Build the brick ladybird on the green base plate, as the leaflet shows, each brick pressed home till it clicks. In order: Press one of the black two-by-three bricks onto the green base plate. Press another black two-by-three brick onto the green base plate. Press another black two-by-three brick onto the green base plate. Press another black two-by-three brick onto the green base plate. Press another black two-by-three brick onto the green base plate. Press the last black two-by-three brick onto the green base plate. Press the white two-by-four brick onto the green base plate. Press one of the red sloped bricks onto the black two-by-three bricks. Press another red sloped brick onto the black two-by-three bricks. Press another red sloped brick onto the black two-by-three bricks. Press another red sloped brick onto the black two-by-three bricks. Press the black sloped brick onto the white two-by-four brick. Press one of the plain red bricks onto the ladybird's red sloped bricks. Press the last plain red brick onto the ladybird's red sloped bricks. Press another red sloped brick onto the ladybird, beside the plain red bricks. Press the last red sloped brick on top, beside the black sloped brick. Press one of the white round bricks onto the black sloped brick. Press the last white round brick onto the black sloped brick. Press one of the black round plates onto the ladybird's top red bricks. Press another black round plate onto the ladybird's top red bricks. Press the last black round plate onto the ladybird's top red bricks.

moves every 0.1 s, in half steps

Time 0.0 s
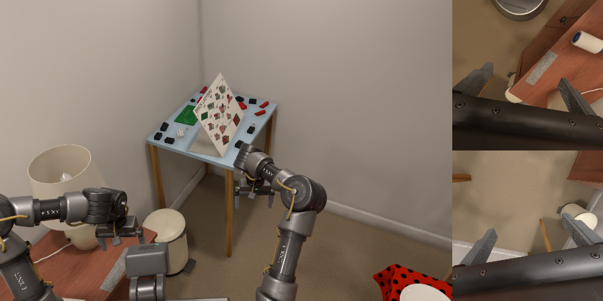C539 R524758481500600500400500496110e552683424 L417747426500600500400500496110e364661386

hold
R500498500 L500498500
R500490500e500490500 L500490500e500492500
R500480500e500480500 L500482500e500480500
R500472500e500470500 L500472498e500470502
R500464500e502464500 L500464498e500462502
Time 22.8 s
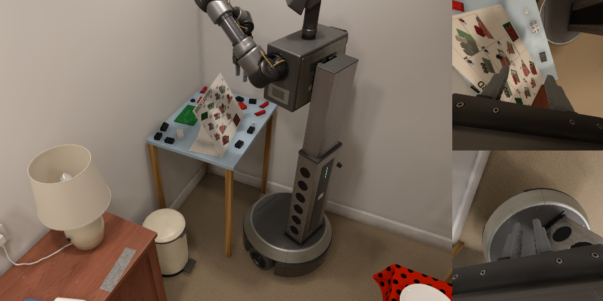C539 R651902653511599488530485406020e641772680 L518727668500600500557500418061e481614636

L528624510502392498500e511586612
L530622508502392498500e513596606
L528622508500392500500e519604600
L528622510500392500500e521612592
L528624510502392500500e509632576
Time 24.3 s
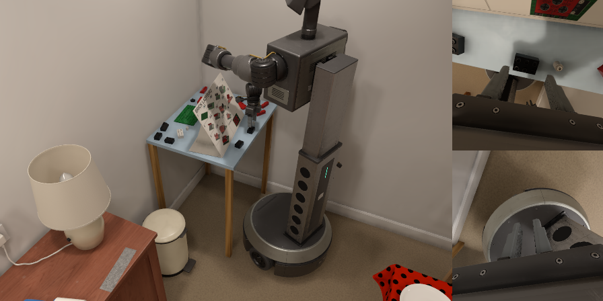C539 R651902653511599488530485406020e641772680 L535798673500600500541500591061e483695670

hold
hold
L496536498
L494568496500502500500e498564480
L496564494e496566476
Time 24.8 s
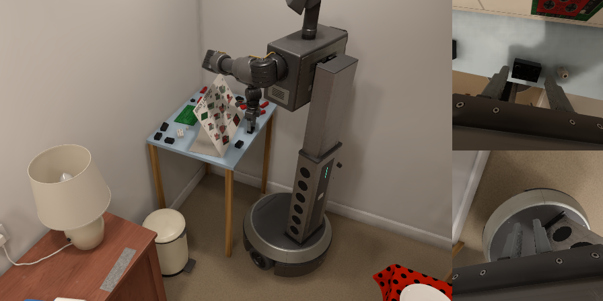C539 R651902653511599488530485406020e641772680 L534806673500600500542500591061e483701668

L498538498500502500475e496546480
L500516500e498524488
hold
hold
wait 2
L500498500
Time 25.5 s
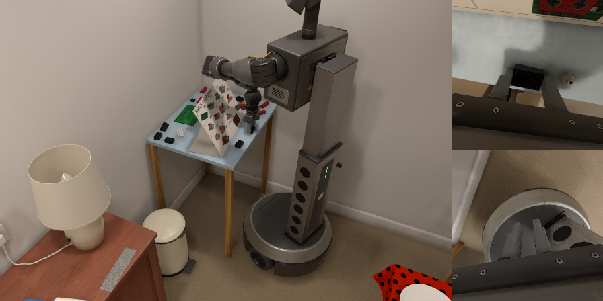C539 R651902653511599488530485406020e641772679 L534810673500600500542500591046e482708665

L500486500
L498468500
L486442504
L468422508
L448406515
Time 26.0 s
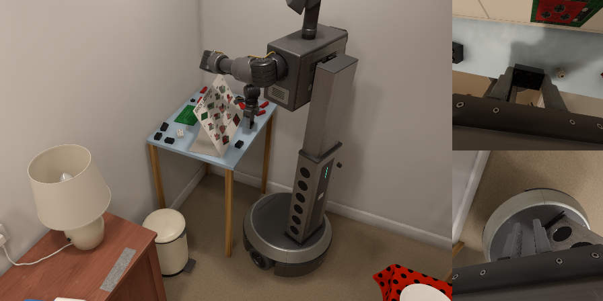C539 R651902653511599488530485406020e641772679 L532801673500600500542500591046e479699665

L432398517
L424392519e446390465
L424394519e450390457
Re500500502 L424394521e455394448
L424392521
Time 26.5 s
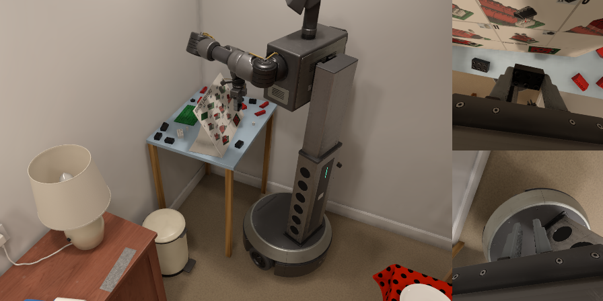C539 R651902653511599488530485406020e641772679 L513772678500600500542500591046e465672655

L424394521
L422392521
L420394521
L420400521
L416416523e494440452
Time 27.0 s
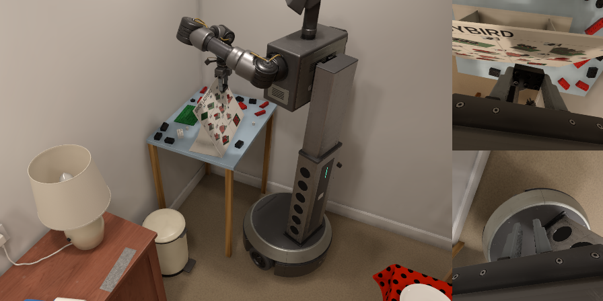C539 R651902653511599488530485406020e641772680 L492744684501600500542500591046e458650639

L412440523500498502500
L410470525500492502500
L412500525500482500500
L416532523500470500500
L426558519500458502500
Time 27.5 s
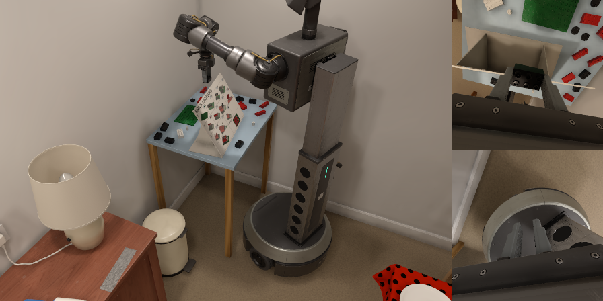C539 R651902653511599488530485406020e641772680 L472737689501600500534500594046e456648634

L440590517500438502500
L452614514500420502500
L462628510502412502500e490594518
L466632508502408502500
L468632510502408502500
